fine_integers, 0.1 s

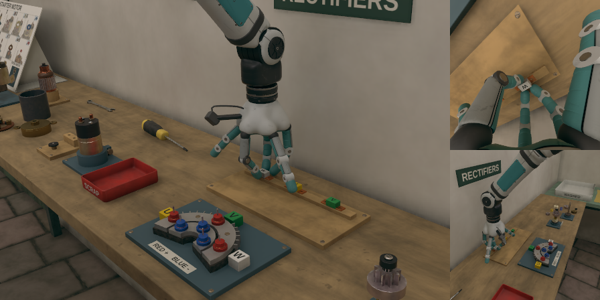R 693 85 852, 0 0 -100, 100 6 0, 20, tips 0 -17 146, 113 -37 129, 11 15 147, -11 15 146, -112 -36 130. Camera 98 -645 1309, 52 76 -40, 81 -59 -5
69327,8459,85243,-21479,-22920,-4,1970,0,-1707,14647,11254,-3680,12911,1065,1484,14662,-1056,1485,14631,-11245,-3628,12954

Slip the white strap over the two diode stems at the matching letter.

69321,8457,85245,-21478,-22918,0,117,0,-1207,14647,11259,-3689,12903,765,1084,14662,-856,1085,14631,-11270,-3629,12995
